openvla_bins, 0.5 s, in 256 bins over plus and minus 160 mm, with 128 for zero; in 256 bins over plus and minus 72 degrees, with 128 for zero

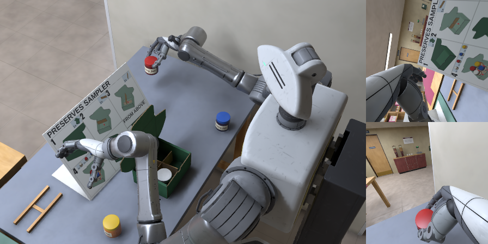R -130 -257 1822, -62 68 40, -35 -69 63, 33, tips 13 16 134, 17 81 135, 7 48 68, -11 46 60. L -324 146 1358, -55 76 34, 70 65 -31, 104, tips 8 16 130, 25 -119 131, 6 -119 132, -11 -120 128. Base. Camera 1354, 0 -66 -76

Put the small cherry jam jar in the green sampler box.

128 128 127 128 128 128 44 128 128 128 128 128 128 128 128 128 128 128 128 129 128 127 128 128 128 255 128 128 128 128 128 128 128 128 128 128 128 128 75 171 122
